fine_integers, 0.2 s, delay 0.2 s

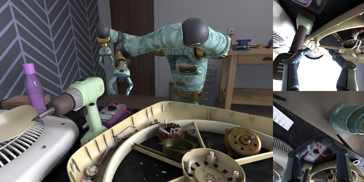R 399 -215 197, -1 0 -100, -94 33 1, 14, tips 0 -12 96, 0 12 97. L 512 64 155, 50 45 -74, -78 61 -15, 34, tips 0 25 96, 0 -20 96. Camera 787 506 323, -59 -75 -31, -77 63 -5
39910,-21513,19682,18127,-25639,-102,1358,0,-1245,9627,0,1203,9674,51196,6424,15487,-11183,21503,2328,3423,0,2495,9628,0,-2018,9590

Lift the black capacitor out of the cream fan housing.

39911,-21515,19684,18128,-25641,-106,1387,0,-1216,9628,0,1156,9674,48878,9135,14918,-14145,22933,1200,4690,0,2884,9677,0,-2915,9692
